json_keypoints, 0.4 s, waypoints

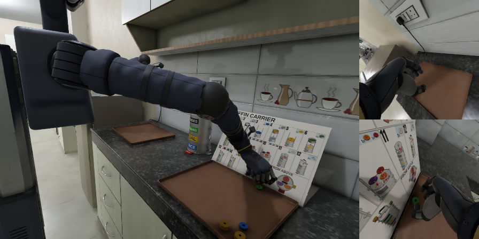R 628 -448 37, 21 0 -98, 0 -100 0, 20, tips 17 22 106, 17 72 108, 6 44 74, -10 40 66, -21 39 59. L 592 355 317, 0 0 -100, -65 -76 0, 31, tips 14 -23 124, 24 -70 125, 6 -70 125, -10 -40 66, -22 -39 60. Base. Camera -26 -742 426, 61 76 -23, 78 -62 4
{"right": {"points": [602.7, -448.3, 154.0, 627.7, -427.8, 36.7, 627.8, -468.2, 36.6], "thumb": [17.1, 22.2, 106.3], "index": [17.0, 71.6, 107.6], "middle": [6.2, 43.5, 74.1], "ring": [-10.1, 39.9, 66.0], "little": [-21.3, 38.9, 59.2]}, "left": {"points": [591.3, 355.1, 436.8, 574.9, 336.0, 316.7, 608.4, 374.8, 316.9], "thumb": [14.5, -23.3, 124.4], "index": [24.0, -69.7, 125.3], "middle": [5.9, -69.6, 125.2], "ring": [-10.0, -40.1, 65.8], "little": [-21.6, -38.8, 59.8]}, "base": [0.0, 0.0, 0.000]}

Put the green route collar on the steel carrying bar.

{"right": {"points": [603.8, -451.1, 116.7, 628.6, -431.4, -0.7, 628.0, -471.4, -0.8], "thumb": [17.0, 21.6, 106.5], "index": [17.0, 71.7, 107.6], "middle": [6.2, 43.5, 74.2], "ring": [-10.1, 40.0, 66.2], "little": [-21.1, 38.9, 59.2]}, "left": {"points": [591.0, 355.2, 437.1, 574.8, 336.2, 317.0, 608.0, 374.8, 317.2], "thumb": [14.6, -23.3, 124.4], "index": [24.1, -69.5, 125.3], "middle": [5.5, -69.8, 125.1], "ring": [-10.1, -40.0, 65.9], "little": [-21.3, -38.8, 59.8]}, "base": [-0.1, 0.0, 0.000]}
